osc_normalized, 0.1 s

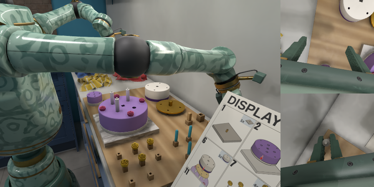R 722 -355 113, 38 -30 -88, -64 -77 -1, 14. L 447 190 192, 34 3 -94, 9 -100 0, 91. Base. Camera 256 -721 431, 29 87 -40, 95 -32 -1

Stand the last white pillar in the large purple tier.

[0.000, 0.000, 0.000, 0.000, 0.000, 0.000, 1.00, 0.000, 0.000, 0.000, 0.000, 0.000, 0.000, -0.65, 0.000, 0.000, 0.000]
